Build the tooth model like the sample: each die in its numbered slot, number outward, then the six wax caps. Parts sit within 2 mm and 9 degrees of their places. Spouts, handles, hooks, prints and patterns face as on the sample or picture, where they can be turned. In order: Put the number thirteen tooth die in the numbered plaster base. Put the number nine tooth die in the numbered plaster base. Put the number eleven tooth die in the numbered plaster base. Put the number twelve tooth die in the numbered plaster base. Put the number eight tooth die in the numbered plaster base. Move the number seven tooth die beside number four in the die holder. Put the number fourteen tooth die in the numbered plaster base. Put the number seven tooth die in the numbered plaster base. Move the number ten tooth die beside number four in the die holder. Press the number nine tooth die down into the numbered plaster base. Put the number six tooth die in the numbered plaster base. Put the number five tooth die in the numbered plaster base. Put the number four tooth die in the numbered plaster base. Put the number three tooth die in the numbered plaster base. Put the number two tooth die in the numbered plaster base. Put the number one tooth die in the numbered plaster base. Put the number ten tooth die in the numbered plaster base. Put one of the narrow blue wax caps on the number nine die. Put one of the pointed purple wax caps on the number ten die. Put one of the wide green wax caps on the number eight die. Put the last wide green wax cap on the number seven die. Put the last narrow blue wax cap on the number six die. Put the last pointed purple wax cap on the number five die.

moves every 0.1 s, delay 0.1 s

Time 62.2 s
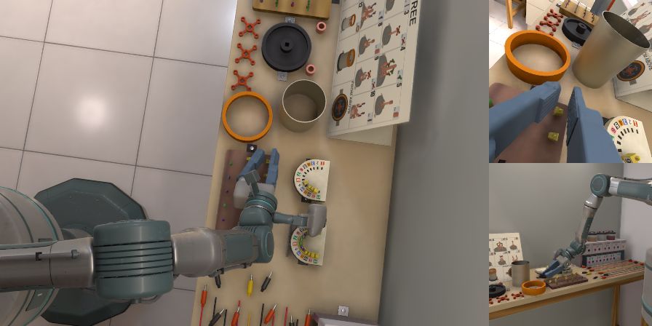C582 R522814303519556580598486487016e466693246

hold
R499502500
R499506500
R498507500
R498506499
R498504499
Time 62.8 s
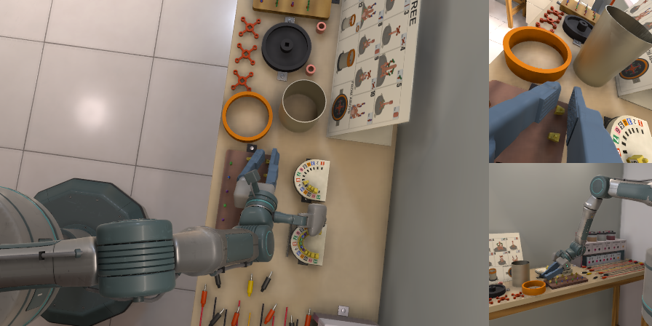C582 R523817303519556580598486487016e466695246

R499502499
hold
hold
R498499500500500500494
hold
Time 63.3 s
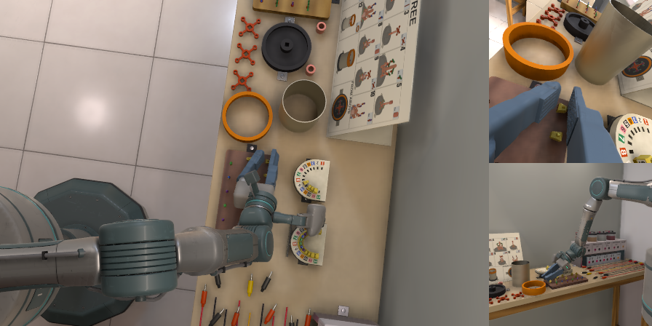C582 R522819303519556580598486487016e467697246

hold
R499499499
hold
R499499499500500500497
hold
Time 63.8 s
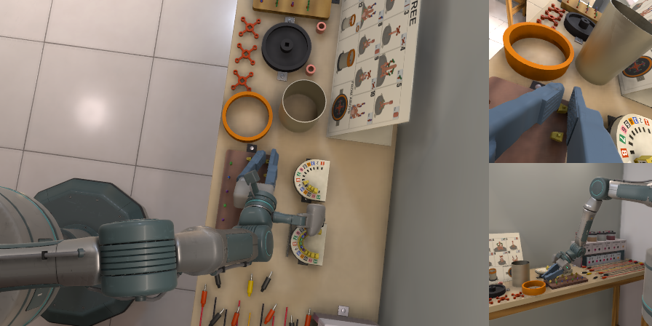C582 R522819303519556580598486487011e467697246

hold
R499497499
R499494499
R499490499
R499488499
R500485499500499500500
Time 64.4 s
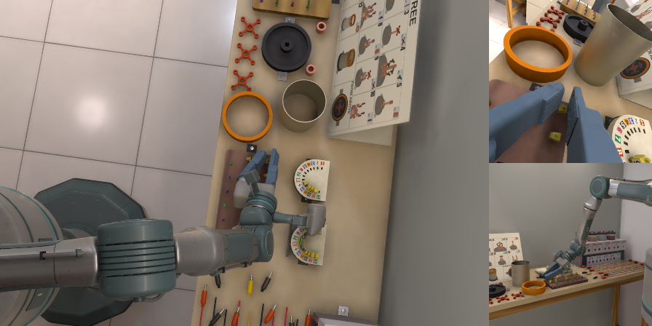C582 R522816303519557580598486487011e467695246

R502482498500497500500
R508478494501496499500
R515477490501495499500
R523478485500493500500
R529482482500493500500
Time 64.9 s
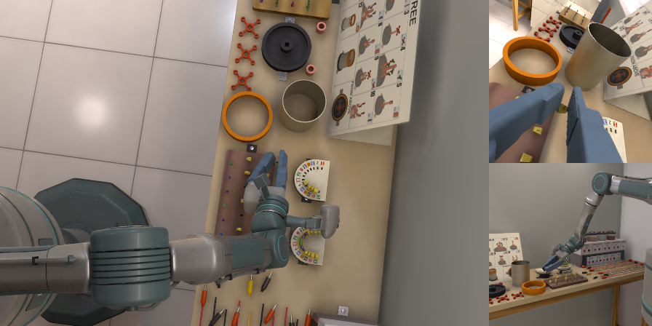C582 R526808301515556582599485492011e466691244

R529491481500494499500
R524498484500494499500
R516503490501494499500
R509507494501496499500
R503505497500498499500
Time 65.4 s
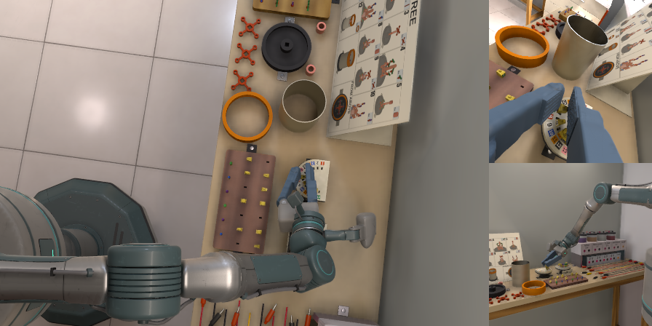C582 R541805293503556583599485506011e468702238

hold
hold
hold
R499503500500502499500
R499506500499503499500
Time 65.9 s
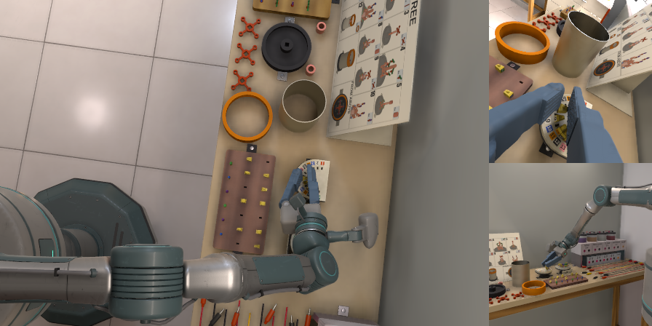C582 R541806292503556583598484507011e469705238

R498505500
R499502500
R499502499
R499501499
R499501499
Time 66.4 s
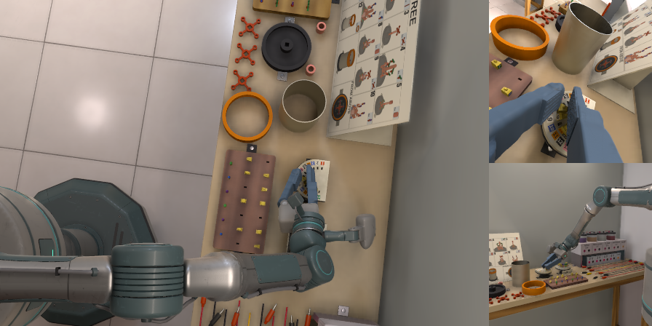C582 R541809292506557582599484505011e469706238

R498502499
hold
R499502500
hold
hold
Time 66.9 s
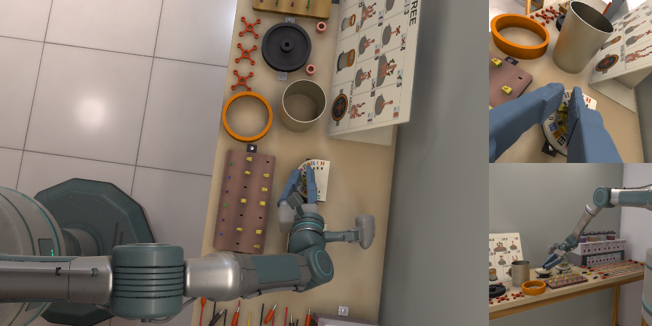C582 R541810292506557582599483505011e469707238

R499500499
R499499499500500500504
hold
hold
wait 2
R499498499
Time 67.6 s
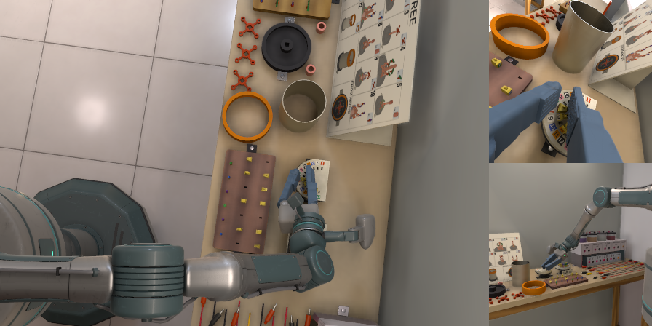C582 R541810292505557582599484505015e469707238

R499496499
R499492499
R499489499
R500488500499499500500
R502490500498498501500
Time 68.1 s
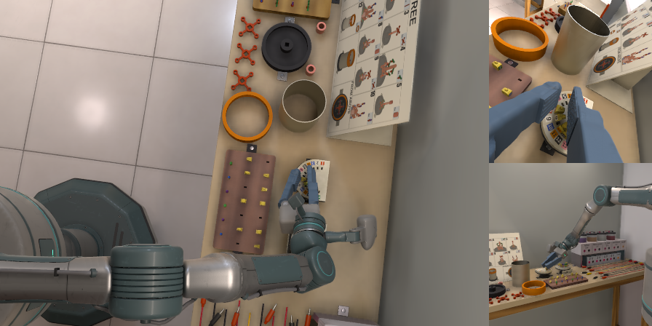C582 R542807292505557582599484505015e469705238

R506493500
R508497499499499501500
R506499498
R502500499
R499502499500500500500
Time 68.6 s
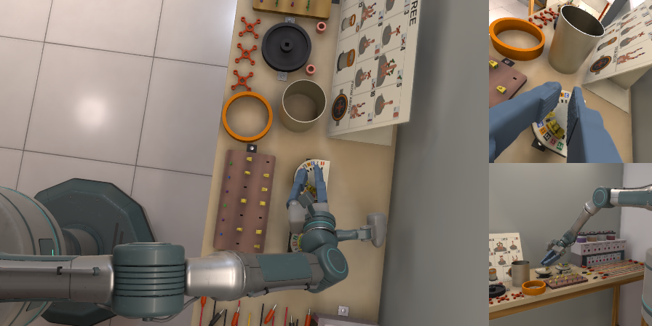C582 R545805292502559581599486508015e469707238

R497504500
R498505500
R498505500
R498505500
R498505500
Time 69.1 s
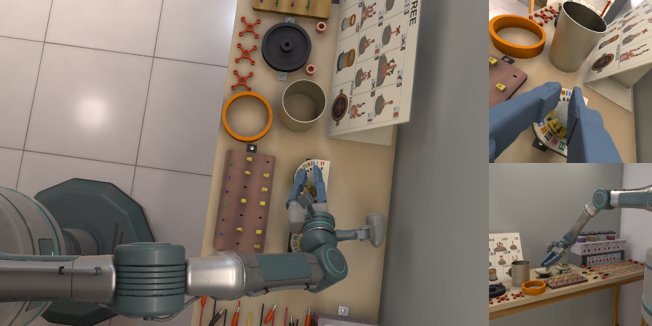C582 R545808292502559581599486508015e469709238

hold
hold
R498500500
R498496500
R494492501501502500500
R489488503502504500500
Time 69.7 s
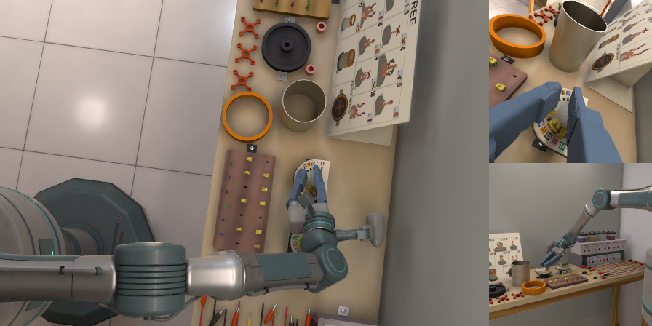C582 R545808292502559581599486508015e469709238

R479489507502504500500
R471492511502504500500
R463497514502505501500
R458501515502505501500
R456506516502504501500
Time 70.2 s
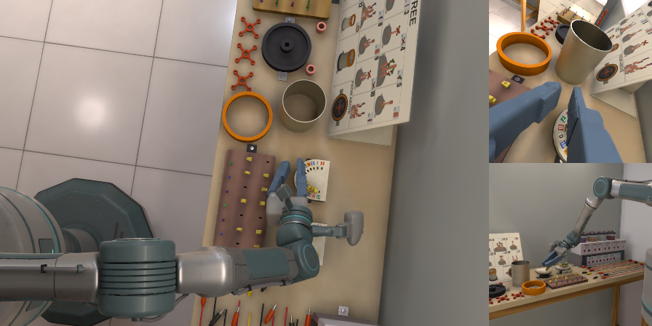C582 R535804296508556582599486500015e466694241

R458510515502504501500
R465513513502504501500
R473515510502504501500
R483515505502503501500
R490513502502502501500
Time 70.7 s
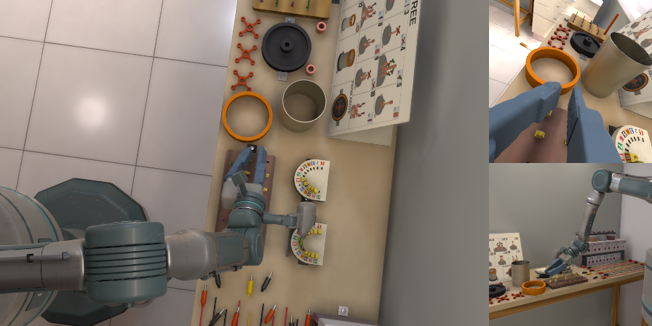C582 R514810304516553583599488489015e465688246

R495507501
R498501500
hold
hold
R499503499
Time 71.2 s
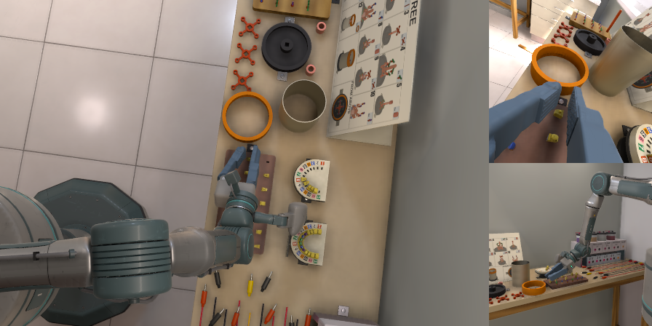C582 R511814304517552584599489487015e466691246

R499507499
R498507500
R498505500
R498504500
R499503499
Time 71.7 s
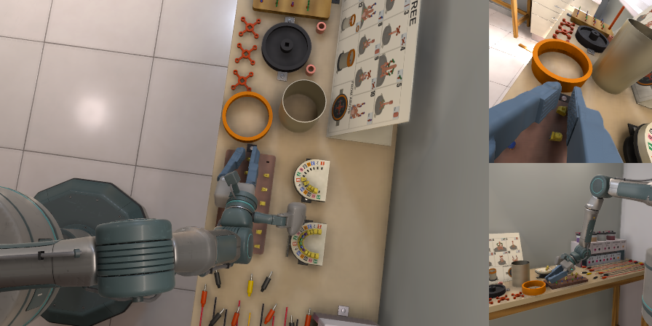C582 R511818304517552584599489487015e466694246

hold
R498499499
R498499499500500500495
hold
hold
R499499500500500500497
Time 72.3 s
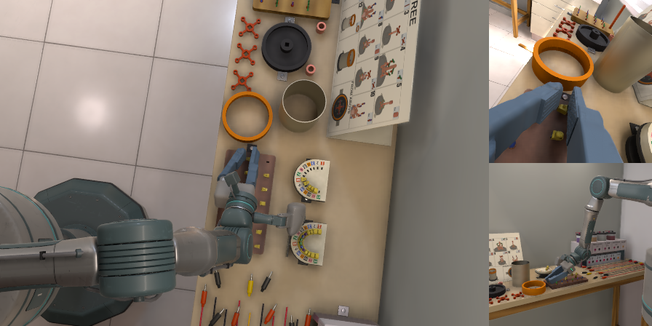C582 R511819304517552584599489487013e467696246

hold
hold
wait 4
R499497499
R499495499
R499491499
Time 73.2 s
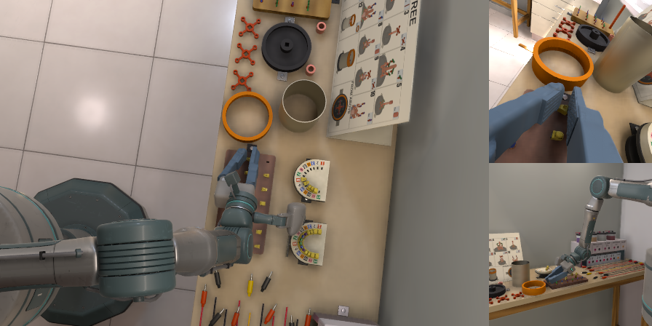C582 R511818304517552584599489487011e467695246

R499488499
R498484497
R498481492
R496480482
R495480471500500499500
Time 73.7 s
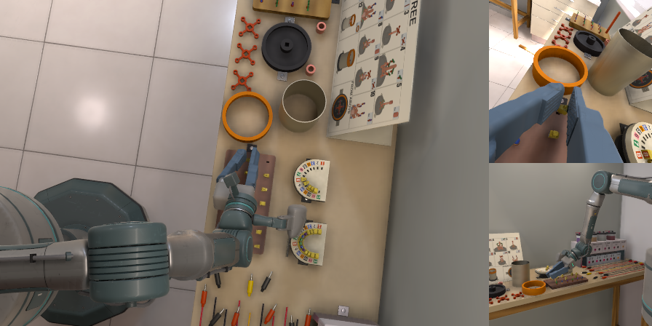C582 R511811302517552584599489487011e465689245

R493483460
R492487453501499499500
R492492450
R491497449
R491501449500499500500
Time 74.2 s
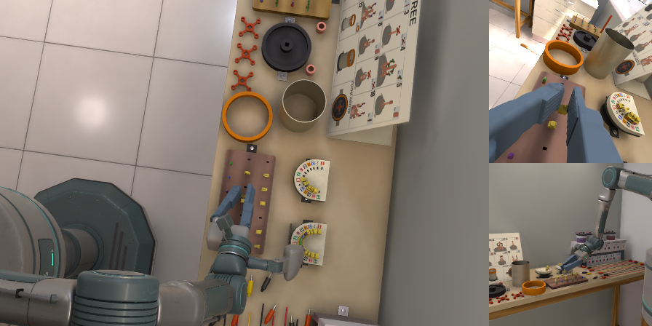C582 R508805279517551584598488487011e463682229

R491506452
R493511459
R495514468500500499500
R496515480
R497514491
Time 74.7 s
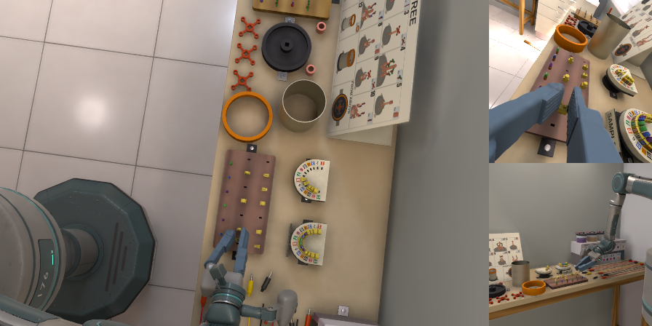C582 R505809258517551585598487488011e461687212

R499508498
R499502500
hold
hold
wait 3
R500499502
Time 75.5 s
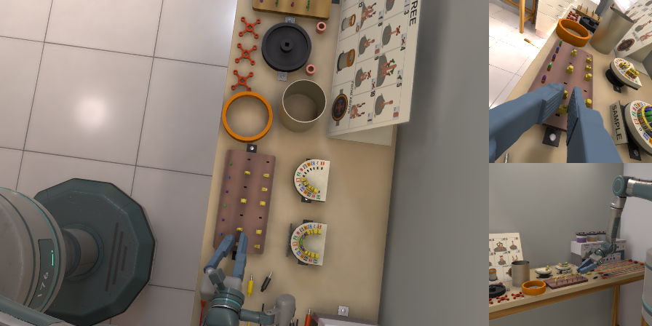C582 R505813255517551584598487488011e462691209

hold
hold
hold
R498503501499499500500
R498507501499498500500
R499507501
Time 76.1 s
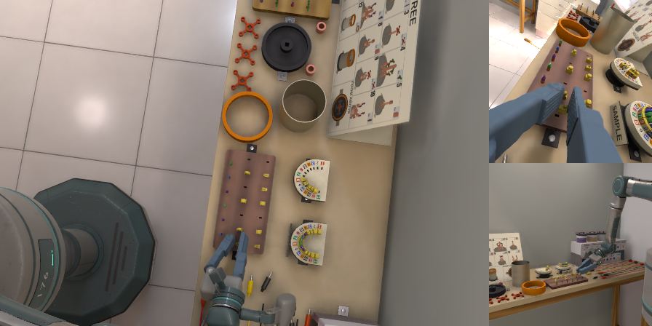C582 R505814255517551584598487488011e462691210

R499504500
R499502500
R499502500
hold
hold
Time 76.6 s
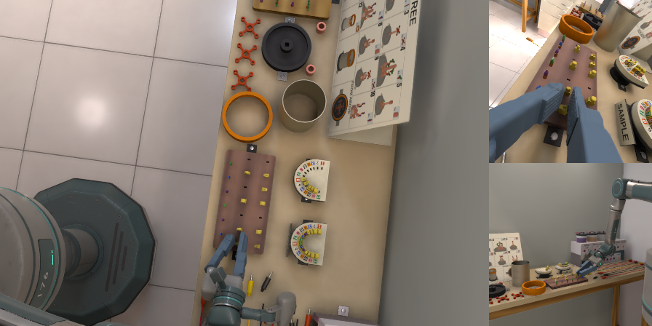C582 R505817255516551584599487490011e462694210

hold
R499500501
R499502501
R499502501
R499501501500500500504
hold
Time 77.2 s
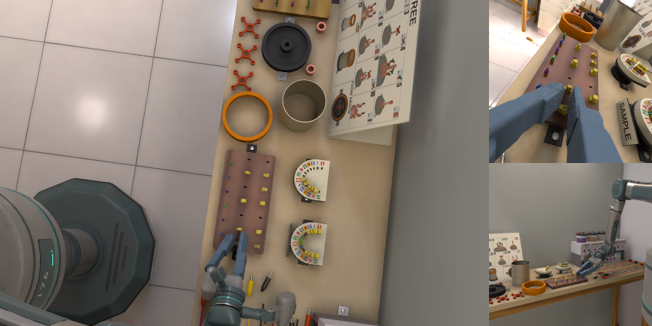C582 R505818255516552584599487490011e463695210

hold
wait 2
R500498500
R500497500
hold
hold
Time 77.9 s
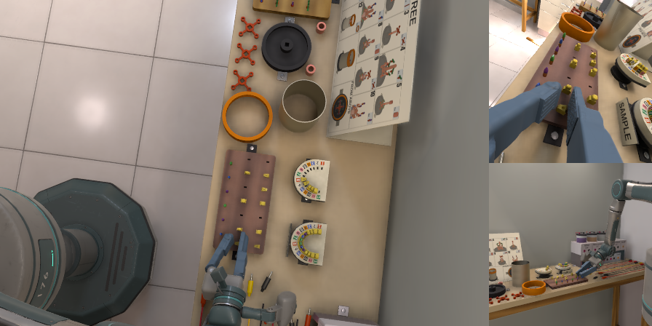C582 R505818255516551584599487490015e463695210

hold
R499495501
R500491501
R500487504499500500500
R500485508
R501486517499501500500
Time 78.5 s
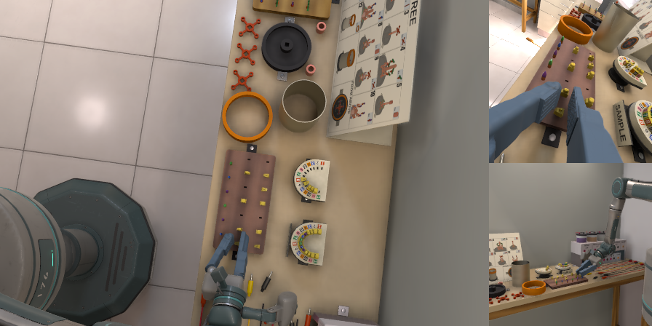C582 R505815256516552584599487490015e462692210

R503488526498501500500
R504492534498501499500
R505495538498501499500
R504501536499502500500
R503504529499502500500
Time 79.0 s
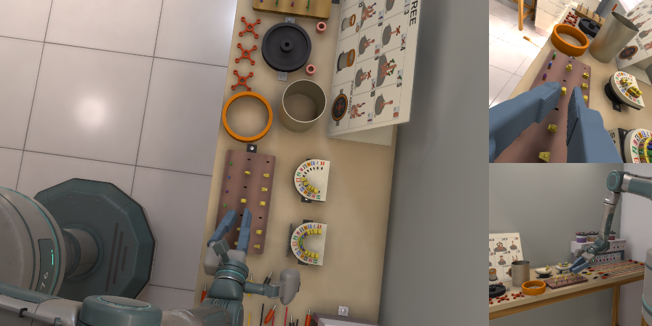C582 R507810270517555582598486488015e463685222

R501508519
R501509511499501499500
R500506504
hold
R499498499500500500500
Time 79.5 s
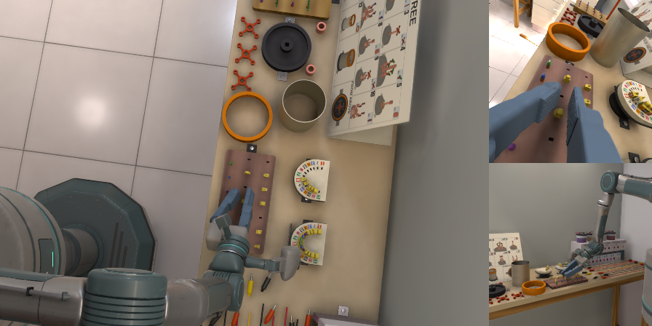C582 R508814280519556581598485487015e465688230

hold
R499499500
R499503500
R499506500
R499507500
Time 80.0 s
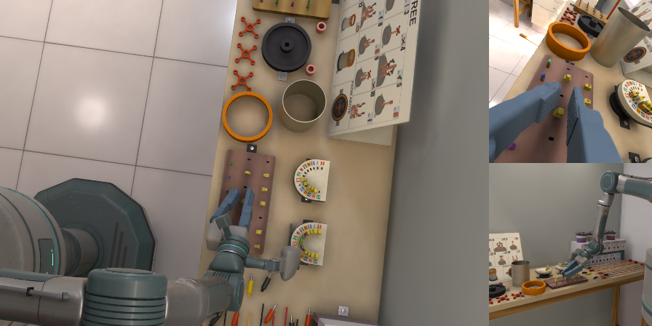C582 R508815280519556581598485487015e465688230

R498506500
R498505500
R498503500
hold
hold
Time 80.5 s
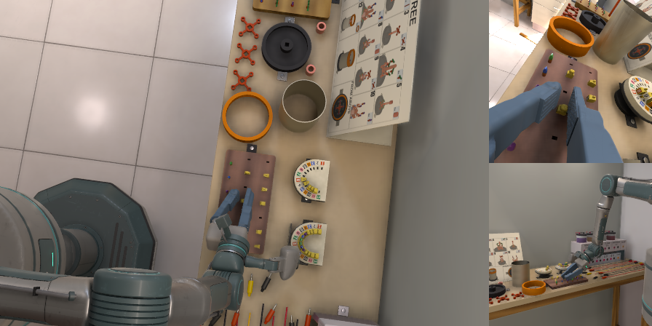C582 R508818280519556581598485486015e466692230

R499499499500500500495
hold
R499500500
R499500500500500500497
hold
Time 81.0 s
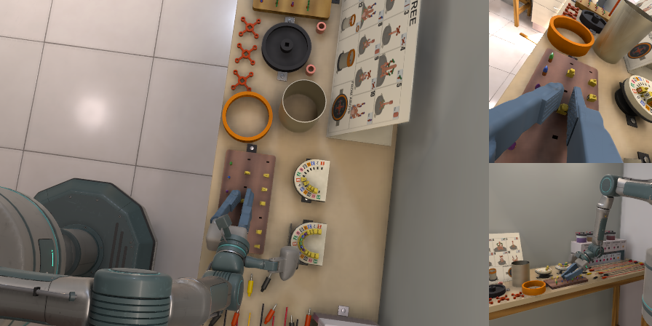C582 R508819280519556581598485486012e466692230

hold
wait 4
R499497500
R499495501
R499491500
R499488500
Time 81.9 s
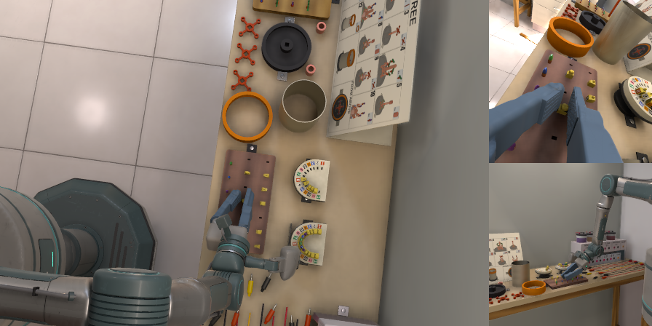C582 R508818280519556581598486486011e466691230

R499483500499502501500
R500479500497504503500
R502472500496506504500
R503466500495508505500
R506460500494511506500
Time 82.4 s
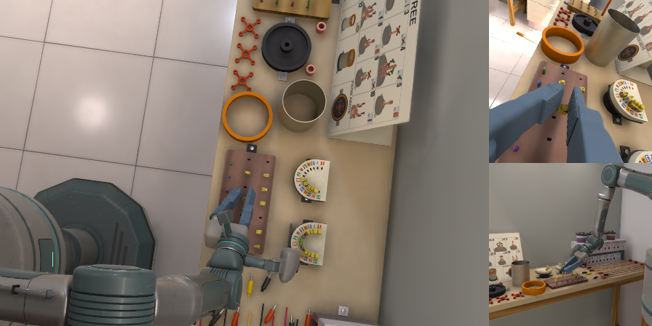C582 R509809280522560577598489481011e462680231

R509456500493513506500
R511456499492514505500
R514459500492515505500
R517464500492516505500
R519467499493516504500
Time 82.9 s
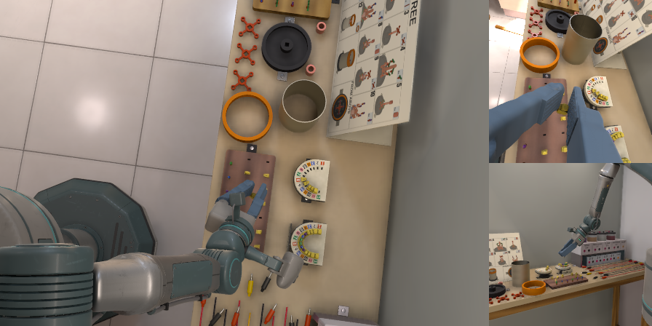C582 R515785280533573560590495456011e448656239

R520471499493516502500
R521475499494516502500
R522481499494517501500
R523485499495518500500
R523489499496518499500
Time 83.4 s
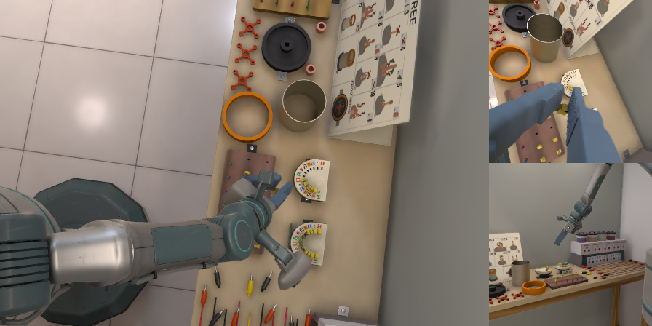C582 R527772280545581538572491432011e439646246

R523494498496517499500
R522499498496517498500
R522503498497518497500
R521507499497518496500
R520512499497518495500
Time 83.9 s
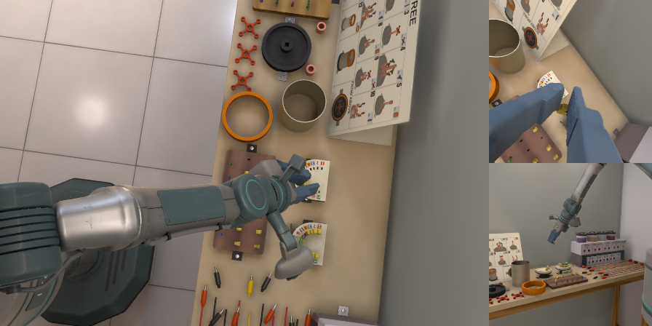C582 R540772279557581515546484413011e440648254

R519516498498517494500
R517520498499516492500
R515525498500516491500
R513529498500516490500
R510534498501514489500
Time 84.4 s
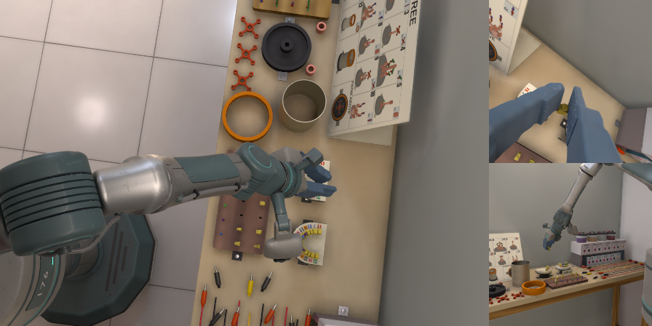C582 R551784279568573494514478403011e448661263

R507537498502513488500
R504536498502510489500
R501532499502507490500
R499525498503505492500
R499518498503503494500
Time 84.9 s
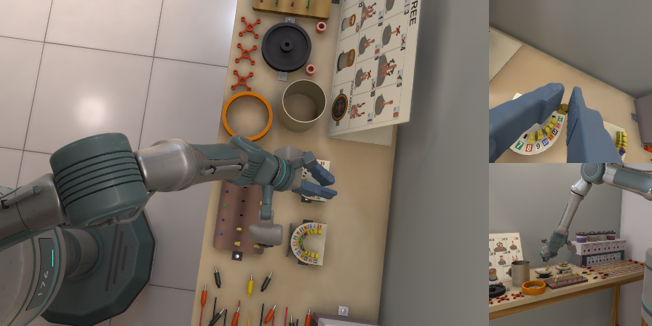C582 R554803279578560481491482402011e456681272

R498509498501502497500
R498503499
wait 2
R499498499
hold
R499498498
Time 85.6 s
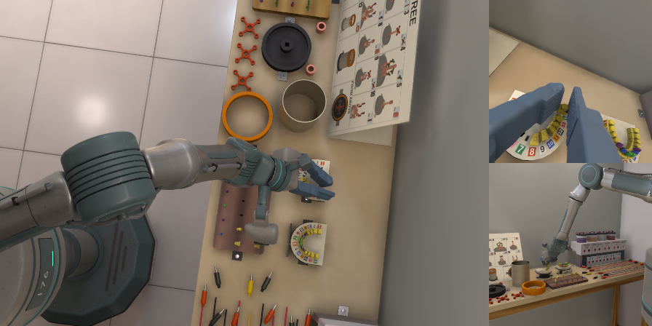C582 R554807278580557480488484402011e458687273

R499498497
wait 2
R498498499
hold
R499499499500500499500
R499503499499500498500
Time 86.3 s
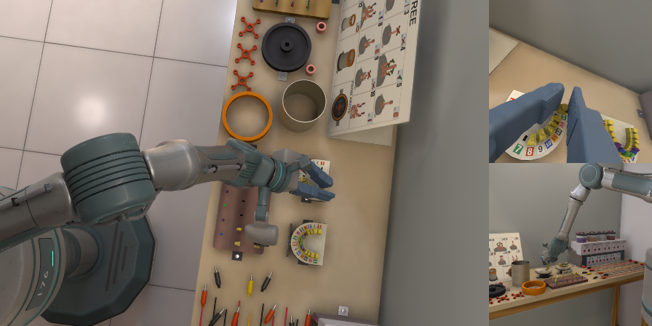C582 R554806278580557480488484402011e458687273

R499505499
R499504500499500499500
R499502499
R498501499
R498501499
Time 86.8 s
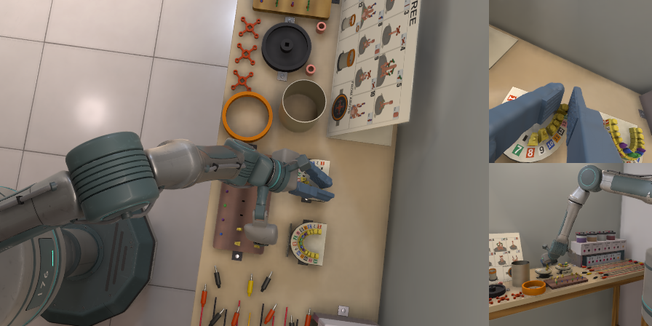C582 R554809278581555480487482402011e459690274

R498502499
R499501499
R499502499
hold
hold
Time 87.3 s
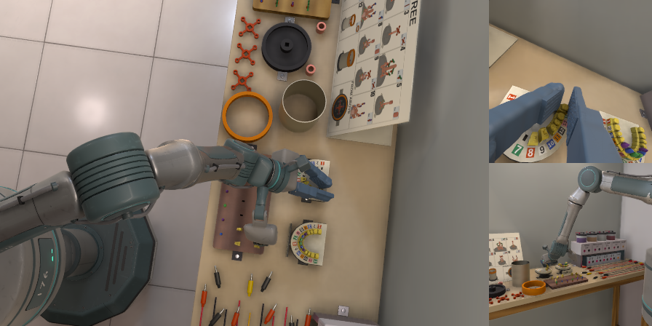C582 R554810278581555480487482402011e459691274

R498503499
R498504499
R498504499
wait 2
R498501498
R498499498500500500504
R498498498
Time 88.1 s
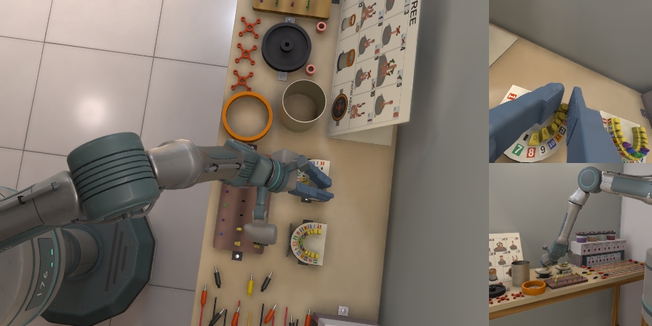C582 R554810278581555480487482402011e459691274

hold
hold
hold
R499497499
R499496499
R499493498500500501500
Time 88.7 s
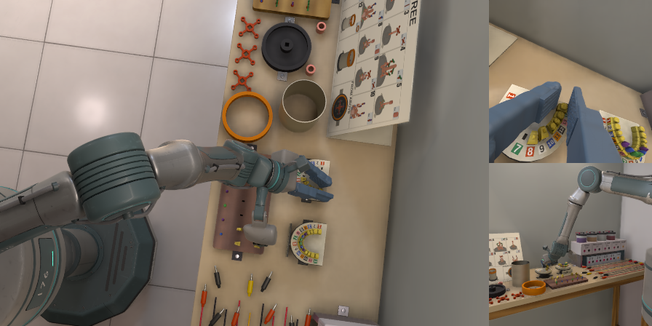C582 R554810278581555480487482402015e459691274

R498489498501500501500
R498487497502500502500
R497489496502501503500
R497493493502501502500
R495498490502501502500
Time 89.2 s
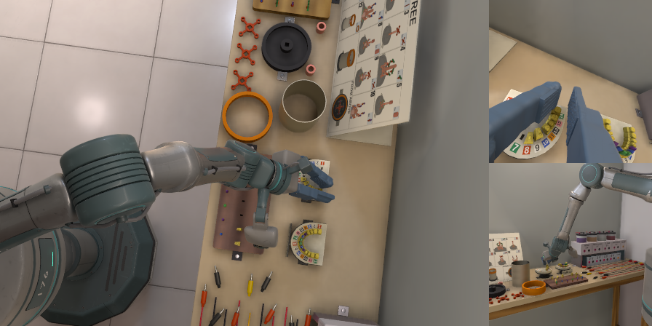C582 R554806277580557480488483402015e458685272

R496499491
R498500495
R498504499
R499505501
R498506501
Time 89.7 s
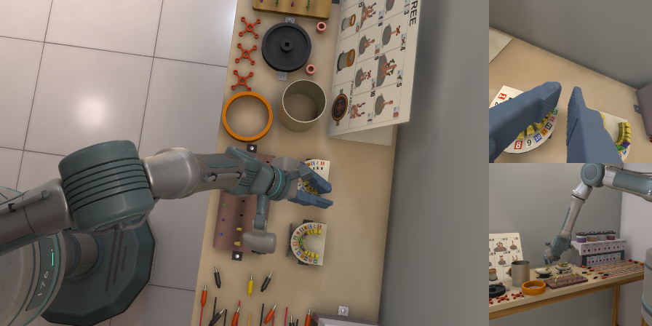C582 R553806274578560481487485402015e458684270

R498508500
R498510499
R499511499
R498510499
hold
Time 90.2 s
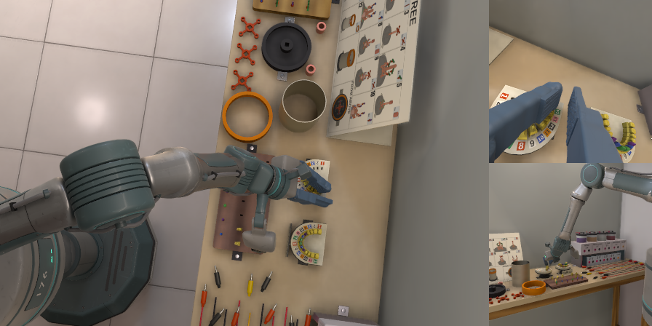C582 R553807275578559481487486402014e459686271

hold
hold
R497504498
R497501498
R498499498
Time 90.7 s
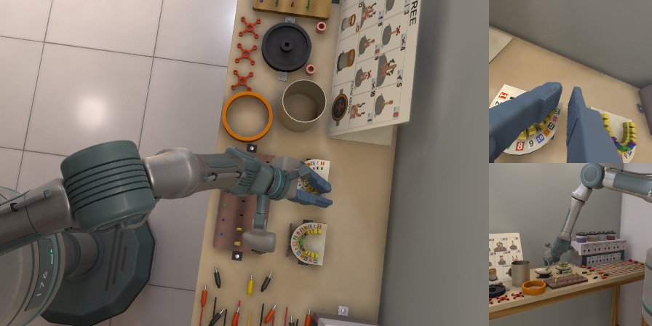C582 R553808274578559481487486402014e459686271

R498496497499501501500
R496494496499506500500
R494492495500513499500
R489492493500517499500
R485493490499519499500
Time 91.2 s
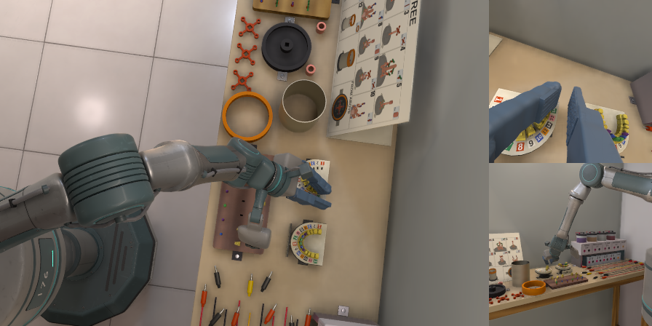C582 R552806273576560473478485404015e457685273

R480494487499520499500
R477496486499520499500
R473497484499519499500
R471498483499519499500
R469498482499520499500
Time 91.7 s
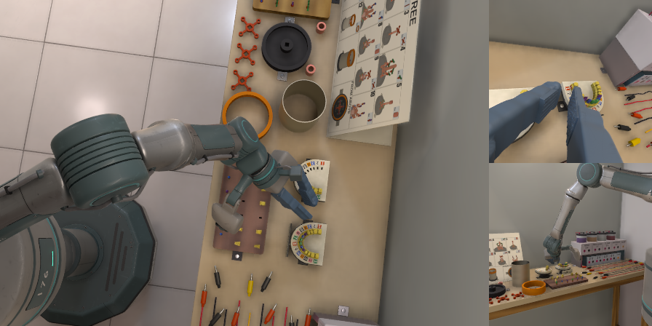C582 R540804265561558445442485420015e455686279

R468500482499520499500
R467501482499520499500
R466502481499520499500
R466503482499520499500
R467504482499520499500
